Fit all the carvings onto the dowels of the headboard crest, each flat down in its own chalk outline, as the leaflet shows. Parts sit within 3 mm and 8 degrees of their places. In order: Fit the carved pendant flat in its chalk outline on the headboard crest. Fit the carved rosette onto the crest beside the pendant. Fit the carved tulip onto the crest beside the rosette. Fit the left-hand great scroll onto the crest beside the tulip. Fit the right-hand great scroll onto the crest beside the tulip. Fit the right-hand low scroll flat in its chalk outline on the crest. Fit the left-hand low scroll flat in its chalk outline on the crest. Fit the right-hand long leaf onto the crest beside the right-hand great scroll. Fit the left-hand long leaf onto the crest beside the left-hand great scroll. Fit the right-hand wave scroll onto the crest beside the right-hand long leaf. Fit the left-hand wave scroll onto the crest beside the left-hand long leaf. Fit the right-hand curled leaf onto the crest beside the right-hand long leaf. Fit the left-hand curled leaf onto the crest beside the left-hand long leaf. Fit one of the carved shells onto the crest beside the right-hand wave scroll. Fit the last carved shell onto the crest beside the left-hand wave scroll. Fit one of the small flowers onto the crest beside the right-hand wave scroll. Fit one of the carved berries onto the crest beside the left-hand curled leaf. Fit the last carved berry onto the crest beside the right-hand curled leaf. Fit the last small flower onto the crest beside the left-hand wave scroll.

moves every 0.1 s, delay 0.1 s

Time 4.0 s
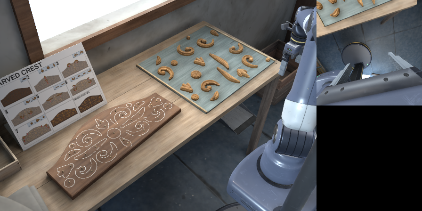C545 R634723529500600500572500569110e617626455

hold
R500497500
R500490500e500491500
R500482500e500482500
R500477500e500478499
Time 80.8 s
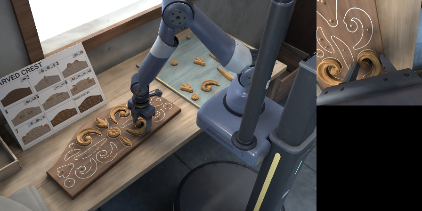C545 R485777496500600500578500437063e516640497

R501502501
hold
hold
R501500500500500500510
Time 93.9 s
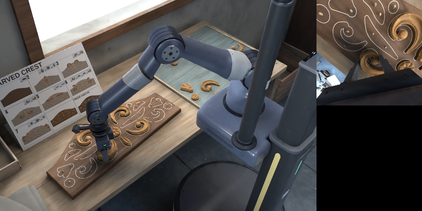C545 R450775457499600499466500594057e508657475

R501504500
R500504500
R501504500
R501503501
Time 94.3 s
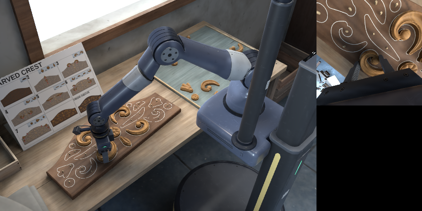C545 R450778457499600499466500594057e508659474

hold
R501500500
R501500500
hold
R501500500500500500510
R501500500500500500505
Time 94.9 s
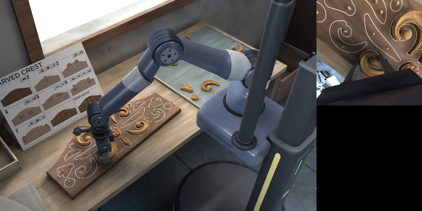C545 R450778457499600499466500594057e507659474

hold
hold
hold
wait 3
R501494501
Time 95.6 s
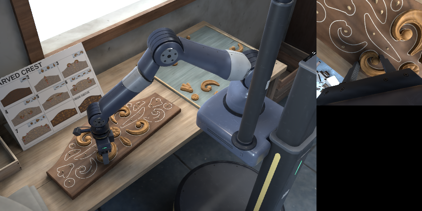C545 R450779457499600499466500594062e507659474

R501488501
R501481501
R503478504500501500474
R511481514500503500500
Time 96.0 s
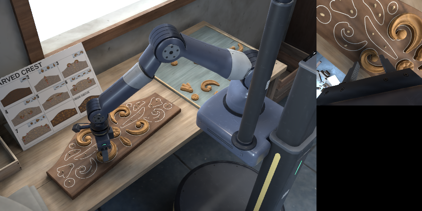C545 R450772458499600499466500594057e510654475

R520486527500506500500
R530492540500509500500
R537497548500512499500
R540499550500513499500
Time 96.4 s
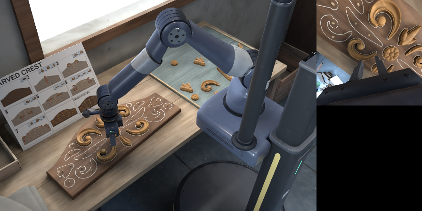C545 R462768473499600499479501598036e515643484

R541500551500512500500
R541500549501512500500
R543500549501513500500
R543500548500512500500
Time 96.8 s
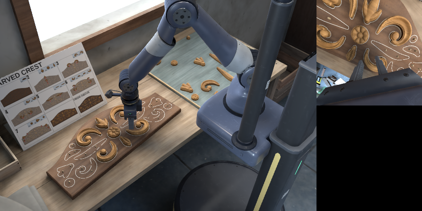C545 R479768495499600500498500600036e521635497

R544500548500512499500
R545499547501512499500
R546499546501513500500
R547500545500513500500
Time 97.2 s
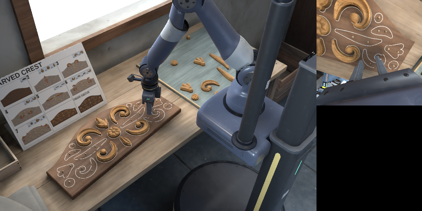C545 R498768516499600500516500599036e528630510

R548500545500512499500
R548500543501512499500
R550500543501513500500
R550500542500512500500
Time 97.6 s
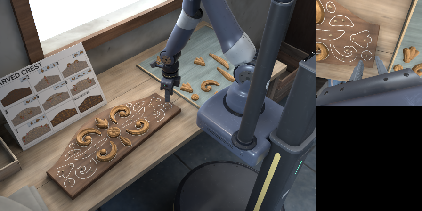C545 R519768535499600500535501594036e537627526

R550500541500512499500
R550499540501512499500
R552499540501512499500
R552500539501512500500
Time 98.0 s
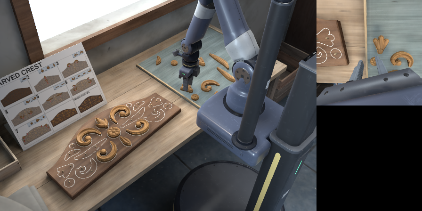C545 R540768553500600500552500586036e552626541

R553500538500513500500
R554500537500513499500
R555500537500512499500
R556502535501512499500
